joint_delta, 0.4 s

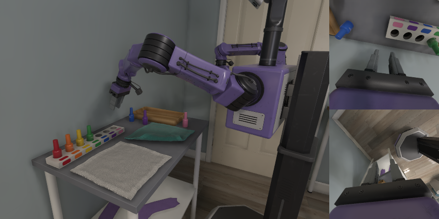R joints 170 62 30 128 -25 -104 0, 371 -270 194, 1 0 -100, -98 18 -1, 34. L joints 132 50 42 93 -65 -70 70, 620 344 128, 40 11 -91, -26 97 1, 30. Torso joints 630. Base. Camera -145 863 390, 62 -73 -29, -76 -65 2

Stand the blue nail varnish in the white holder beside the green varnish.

R500500500499502499500500 L439333543422543512578500 B500500500
